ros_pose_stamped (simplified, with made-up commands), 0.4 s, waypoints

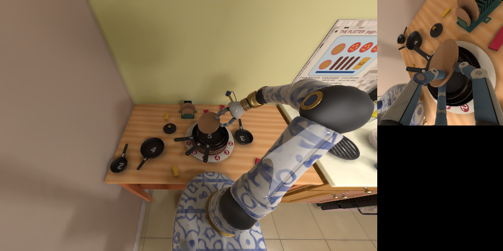R 481 -7 181, 6 72 -69, 24 -68 -69, 31, tips 0 3 142, 26 21 148, -26 21 147. Base. Head 0 52. Camera 16 151 706, 62 0 -78, 0 -100 0
pose: {position: {x: 0.4807, y: -0.0073, z: 0.1812}, orientation: {x: -0.914, y: -0.100, z: -0.075, w: 0.386}}
gripper: {position: 0.0307}
thumb: {thumb_x: 0.0000, thumb_y: 0.0034, thumb_z: 0.1416}
index: {index_x: 0.0263, index_y: 0.0206, index_z: 0.1481}
middle: {middle_x: -0.0262, middle_y: 0.0205, middle_z: 0.1469}
base: {forward: 0.0000, left: 0.0000, turn_left: 0.000}
head: {pan: -0.001, tilt: 0.901}

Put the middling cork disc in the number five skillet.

pose: {position: {x: 0.4428, y: -0.0298, z: 0.1670}, orientation: {x: -0.910, y: 0.001, z: -0.005, w: 0.415}}
gripper: {position: 0.0290}
thumb: {thumb_x: 0.0000, thumb_y: 0.0238, thumb_z: 0.1242}
index: {index_x: 0.0217, index_y: 0.0032, index_z: 0.1445}
middle: {middle_x: -0.0214, middle_y: 0.0028, middle_z: 0.1429}
base: {forward: 0.0000, left: -0.0001, turn_left: 0.000}
